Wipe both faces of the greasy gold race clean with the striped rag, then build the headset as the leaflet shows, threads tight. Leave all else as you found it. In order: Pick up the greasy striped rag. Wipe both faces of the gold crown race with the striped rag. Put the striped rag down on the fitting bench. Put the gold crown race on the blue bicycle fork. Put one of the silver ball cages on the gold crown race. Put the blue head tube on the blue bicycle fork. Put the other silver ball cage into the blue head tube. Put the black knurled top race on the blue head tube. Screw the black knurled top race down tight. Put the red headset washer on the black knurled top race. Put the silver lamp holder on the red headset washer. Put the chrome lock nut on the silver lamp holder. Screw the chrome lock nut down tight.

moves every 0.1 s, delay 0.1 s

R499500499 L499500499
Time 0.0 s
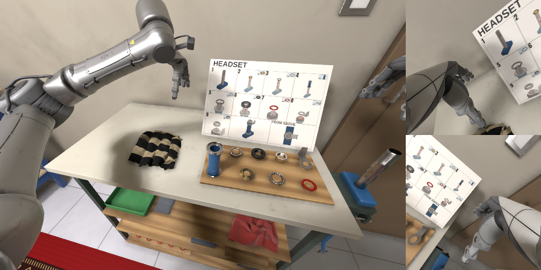C538 R610544341500600500516500599104t509490633i525612635m507613635r489613631e649542255 L476554390500600500484500401103t509510633i525388635m506387635r489387631e397543334 E510537

B498496500
B493486500
R501501498 L501500498 B486471500
B479458500
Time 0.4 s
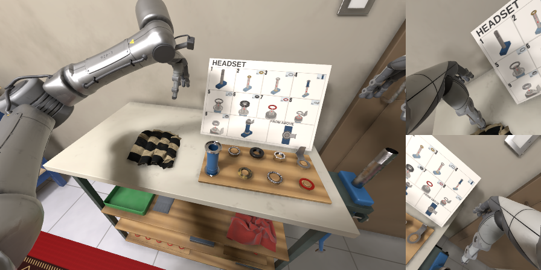C538 R610543341500600500516500599104t509490633i525612635m507613635r489613631e649542255 L476554390500600499484499401103t509510633i525388635m506387635r489387631e397543334 E510537

B475450500
B474447500
B475449500
B478455500
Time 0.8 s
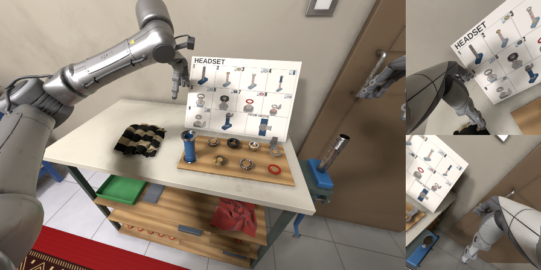C538 R610544341500600500516500599104t509490633i525612635m507613635r489613631e646542257 L476554390500600500484500401103t509510633i525388635m506387635r489387631e395543336 E510537

B483466499
B490480499
hold
hold
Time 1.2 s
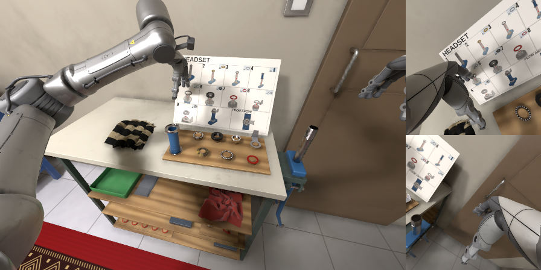C538 R609544342499600500516500599104t509490633i525612635m507613635r489613631e648542256 L475554391499600500484500401103t509510633i525388635m506387635r489387631e396543335 E510537

hold
hold
hold
hold
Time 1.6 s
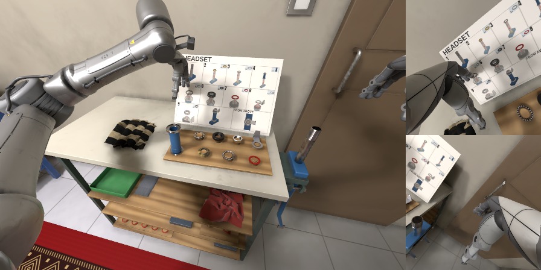C538 R610544341500600500516500599104t509490633i525612635m507613635r489613631e649542255 L476554390500600500484500401103t509510633i525388635m506387635r489387631e397543334 E510537

hold
hold
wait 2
E496503
E486512
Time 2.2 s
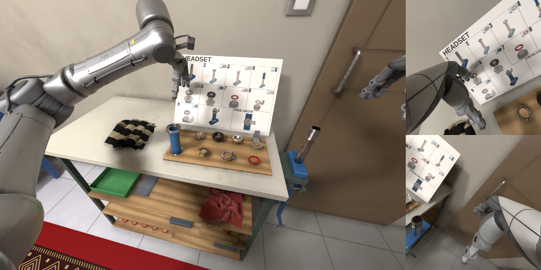C538 R609544341500600500516500599104t509490633i525612635m507613635r489613631e649542255 L476554390500600500484500401103t509510633i525388635m506387635r489387631e397543334 E510537

E477520
E479519
hold
hold
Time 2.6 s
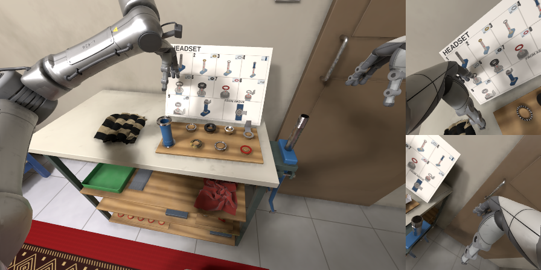C542 R601542350500600500509500600104t509490633i525612635m507613635r489613631e646541267 L464552388500600500491500400103t509510633i525388635m506387635r489387631e390542326 E506541

hold
hold
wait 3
Ri499500500m500496500
Ri497500500m499475496r499483501
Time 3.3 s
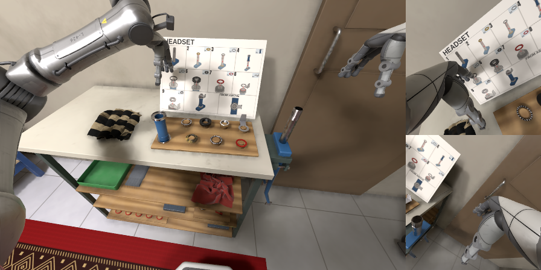C542 R599542351500600500508500600104t509490633i525612635m507613635r489613631e646541269 L462552388500600500492500400103t509510633i525388635m506387635r489387631e389542325 E505542

Ri494500500m499446477r499454491
Ri493500499m500443458r500434460
Rm501464454r501450443
Rm501486471r502478452
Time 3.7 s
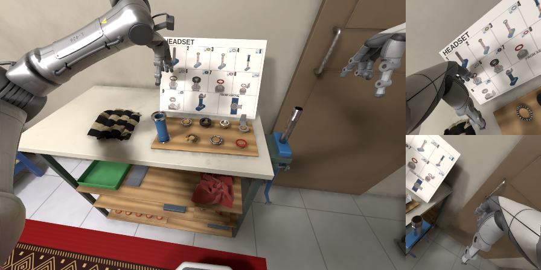C542 R599542351500600500508500600075t509490633i517612634m506550596r488546595e646541269 L462552388500600500492500400103t509510633i525388635m506387635r489387631e389542325 E505542

hold
Rm500499493r501500493
Rm500500495r500500498
hold
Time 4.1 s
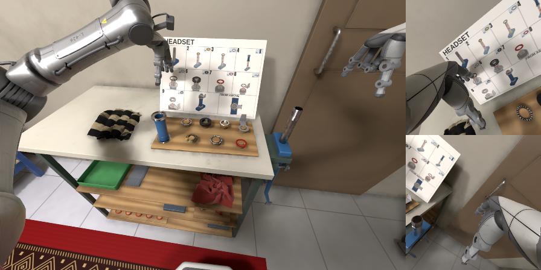C542 R599542351500600500508500600074t509490633i517612634m506547581r490543572e646541269 L462552388500600500492500400103t509510633i525388635m506387635r489387631e389542325 E505542

hold
R491501498t500504501i499492502 L494502498t500498501i500502501m500502500r500502500
R482502498500499500500t501507501i499489502 L488505496t501495501i500505501m500506500r500506500
R470503498t502510500i500487501 L482507495t501492500i500509500m500509500r500509500
R462503497500498500500t502511500i500489500 L477509494t501495500i500508499m500505500r500505500
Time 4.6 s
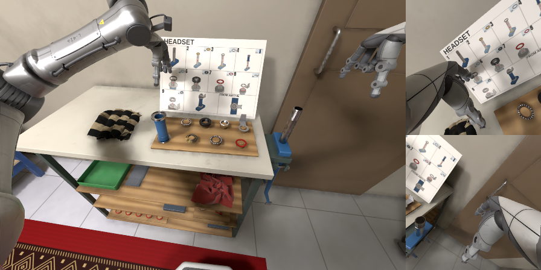C542 R596543351500600500507500600067t509494634i516606635m506547580r489543572e645541271 L460553388500600500492500400101t509508634i525391636m506390635r489389631e386542324 E505542

R453504496500497500500t501510500i500490497e488496526 L472511493t501496500m500505500r500505500
R448504496500497500500t502509497i500490493e485488527 L468513491t501496500i500499499m500504500r500504500
R445504496500497500500t502510494i500490490e482489531 L465513490i500501500m500501500
R444505496500497500500t502510490i500493492e480486531 L463514490t500489501i500506501m500502500
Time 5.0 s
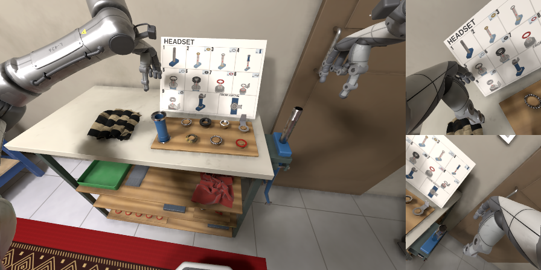C542 R576544350500600500504500600043t512508633i516588631m506547580r489543572e639538283 L448558384500600500492500400085t510500634i525398635m506398635r489398631e375545315 E505542

R444506496500497501500t502508492e477488533 L464515491t500499500i500502500m500501500
R445505496500497501500t501504495i500498498e475484531 L464514491t500502500i500499500
R446509496500497501500t501503497e473484530 L464514490
R448513496500497500500i500499499 L463514490
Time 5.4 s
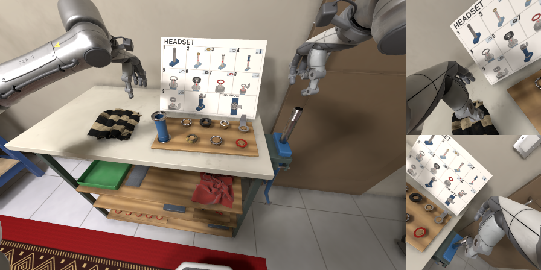C542 R556546349500600500500500600032t514517624i516583625m506547580r489543572e632533293 L435563381500600500492500400080t511496634i525401635m506399635r489399631e366547306 E505542

R453522497500497500500t500504503i501495499m500500499r500500499 L464514490
R460532498500497501500t500499502i500500499m501500500 L465514491
R467540498500497501500t500501500i500498499m501500500 L467513492
R472543498501497501500t500499497i499502500m500500501 L469512492
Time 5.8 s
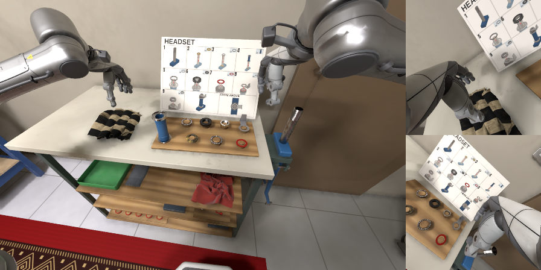C542 R535556348501600499496501600028t514519625i517580623m507547580r489543571e619536307 L418569377500600500492500400083t510499634i525399635m506399635r489399631e355546290 E505542

R475545498t500500498 L473510492
R476544499500498500500r500500501 L478509493
R478540499500498500500i500501500 L484507495
R481534499500498501500 L489505496
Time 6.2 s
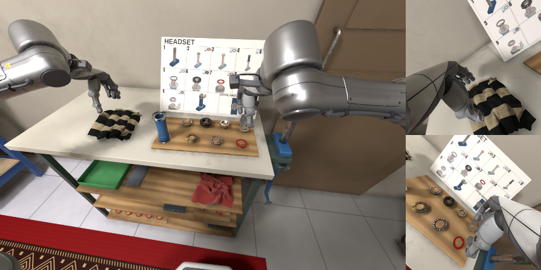C542 R524574347501600500492500600029t515519622i516581623m507547581r489543571e612547315 L408573375500600500492500400083t510499634i525399635m506399635r489399631e351544280 E505542

R487526499 L495502497
R491519499500499500500
R495510499 L501500499
hold
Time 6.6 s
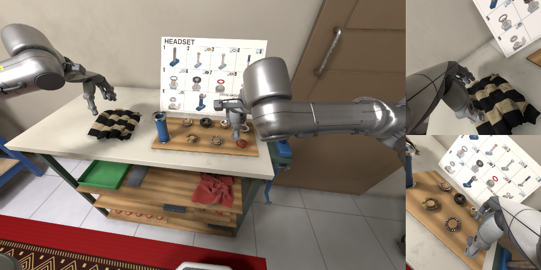C542 R518584347501600500491501600029t515519622i516582623m507547581r489543572e608553317 L406574374500600500492500400083t510499634i525399635m506399635r489399631e351543279 E505542

hold
hold
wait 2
R502501498
L501501498
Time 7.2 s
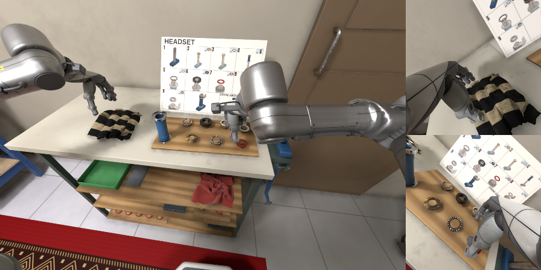C542 R518584347501600500491500600029t515519622i516582623m507547581r489543572e608553317 L406574374500600500492500400083t510499634i525399635m506399635r489399631e351543279 E505542

hold
L501500499
hold
R501502499 L501502499
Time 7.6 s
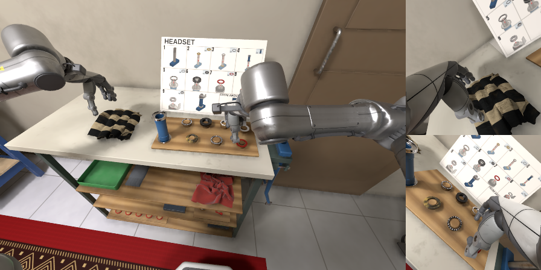C542 R519584347500600500491500600029t515519622i516582623m507547581r489543572e609553317 L406574374500600500492500400083t510499634i525399635m506399635r489399631e351543279 E505542

R501511499 L501512498
R502521500 L502524498
R502526500 L502535499
R502523500 L502539499
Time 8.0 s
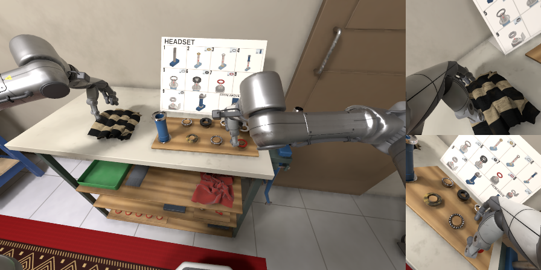C542 R519591347500600500491500600029t515519622i516582623m507547581r489543572e609558316 L406582374500600500492500400083t510499634i525399635m506399635r489399631e350546278 E505542

R501517499 L501535499
R500512499 L501526499501500500500
L501515499
R501505499500499501500
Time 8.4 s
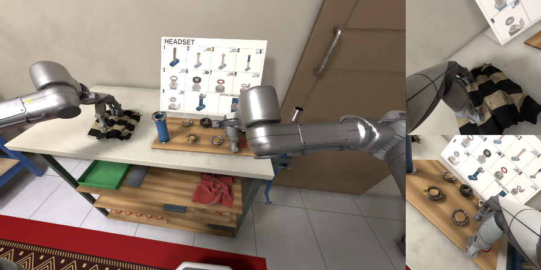C542 R519595348500600500491500600029t515519622i517582622m507547581r489543572e609561316 L406593374500600500492500400083t510499634i525399635m506399635r489399631e350551278 E505542

Ri500500501
R500505499500500500500
Ri500500502
Rt500501501 L500501499
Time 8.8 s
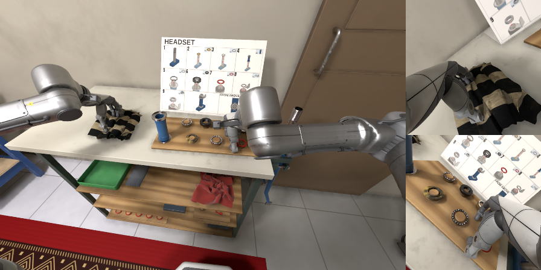C542 R519595348500600501490499600029t515519622i517581623m507547581r489543572e610561316 L406594374500600501492501400083t510499634i525399635m506399635r489399631e350551278 E505542

Lt500499500i500502500m500502500r500502500
Rt500501501 Lt501496500i500505500m500505500r500505500
Ri500501501 Lr500505500
Lt501496500i500505500m500505500r500505500
Rt500501501 Lt501496500i500505500m500505500r500505500
Ri500502501 L501500499t501496500i500505500m500505500r500505500
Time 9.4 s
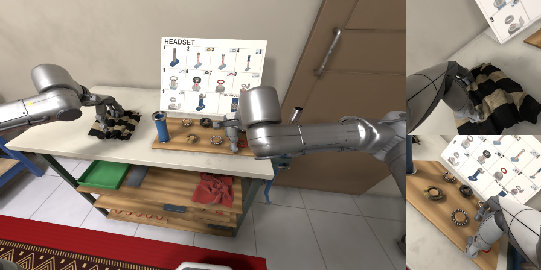C542 R519595348500600501490499600029t515519622i516581623m507547581r489543572e610561316 L406594374500600501492501400076t511496634i525404635m506403635r489404631e350551278 E505542

Lt501495500i500505500m500505500r500505500
Rt500501501 Lt501495500i500505500m500505500r500505500
L500501500t501495500i500505500m500505500r500505500
Lt501495500i500505500m500505500r500505500
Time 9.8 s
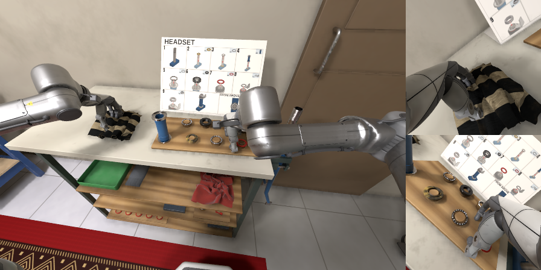C542 R519595348500600501490499600029t515519622i516582623m507547581r489543572e610561316 L406593374500600500492500400064t512491634i525410635m506409635r489411631e350551278 E505542

Rt500501501i500502502 Lt501495500i500505500m500505500r500505500
Lt501495500i500505500m500505500r500505500
Lt501495500i500505500m500505500r500505500
Lt501496500i500505500m500504500r500505500
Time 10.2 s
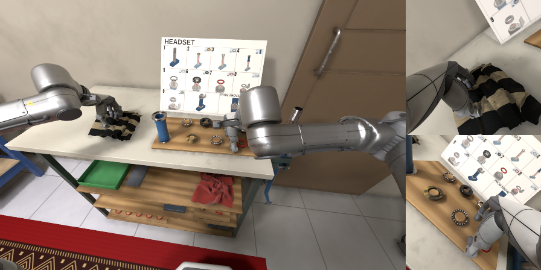C542 R519594348500600501490499600029t515519622i516582624m507547581r489543572e610561316 L406593374500600500492500400054t513486634i525415635m506415635r489417631e350551278 E505542

Lt501496500i500505500m500504500r500505500
Lt501496500i500505500m500504500r500505500
Lt501496500i500505500m500504500r500505500
Lt501496500i500505500m500504500r500505500
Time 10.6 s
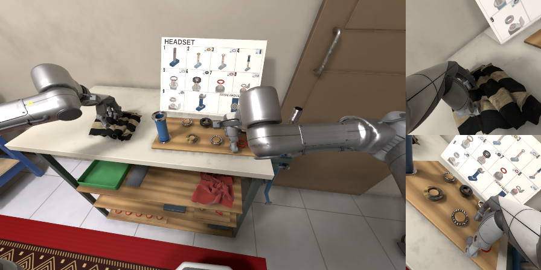C542 R519594348500600501490499600029t515519622i516582624m507547581r489543572e610561316 L406593374500600500492500400046t513482634i525420635m506420635r489422631e350551278 E505542

Lt501496500i500505500m500504500r500505500
Lt501496500i500505500m500504500r500505500
Ri499503501 Lt501496500i500505500m500504500r500505500
Lt501496500i500506500m500504500r500505500
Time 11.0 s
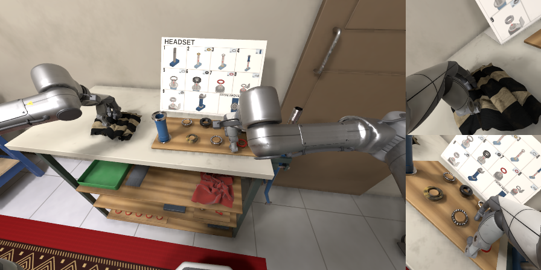C542 R519594348500600501490499600029t515519622i516582624m507547581r489543572e610561316 L406593374500600500492500400036t514478634i525426636m506425635r489429631e350551278 E505542

Lt501496501i500506500m500504501r500505500
Lt501496500i500506499m500504500r500505500
Lt501495500i500506500m500505500r500505500
Lt501494500i500506500m500505500r500505500
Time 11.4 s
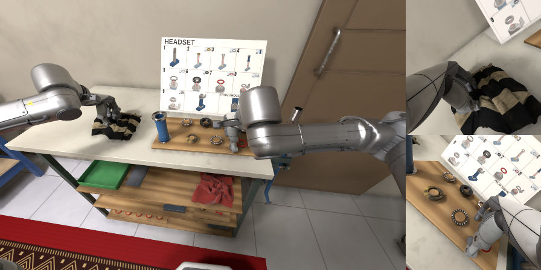C542 R519594348500600501490499600029t515520622i516582624m507547581r489543572e610561316 L406593374500600500492500400028t514474634i525431636m506430636r489435631e350551278 E505542

Lt501494500m500505500r500505500
Lt501494500i500506500m500505500r500505500
Lt501494500i500506500m500505500r500506500
Lt501494500i500506500m500505500r500506500
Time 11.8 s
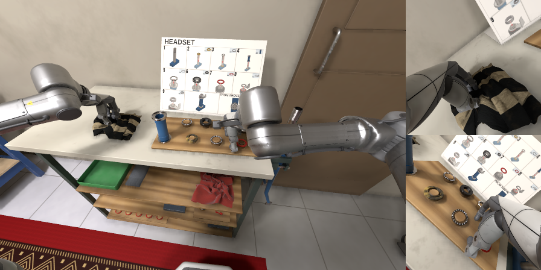C542 R519594348500600501490499600029t515520622i516582624m507547581r489543572e610561316 L406593374500600500492500400014t515468634i525438636m506437635r489441632e350551278 E505542

Lt501494500i500507499m500505500r500506500
Rt500501500 Lt501494500i500507499m500505500
Lt501494500i500506499m500505500
L501501499t501493500m500505500
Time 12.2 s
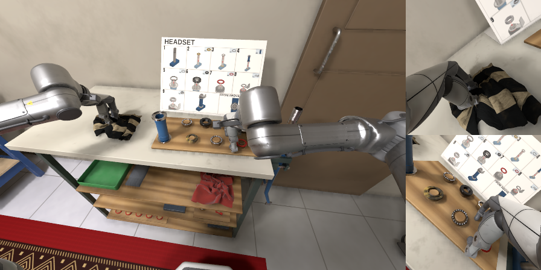C542 R519594348500600501490499600029t515520622i516582623m507547581r489543572e610561316 L406593374500600500492500400002t516462635i526445636m506443636r489448632e350551278 E505542

Lt501492500i499503499m500505500
Lt502491499m500505499
Lt502487496i498507497
Ri499503501 Lt504470487i495516493m500509495
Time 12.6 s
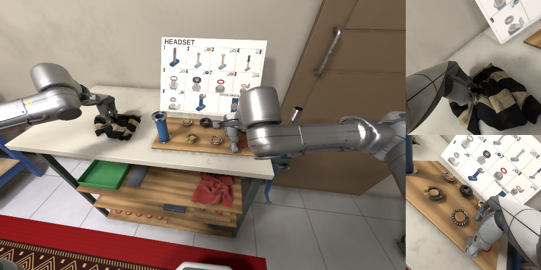C542 R519595348500600501490499600029t515520622i516582623m507547581r489543572e610561316 L406593374500600500492500400000t517460636i526446636m506446637r489448632e350551278 E505542

L501501500t506456477i492524488m499514492
Lt507452473i491525487m499515491
Rt500500501 L500501500t507453473i490523488m498515491
Lt507453473
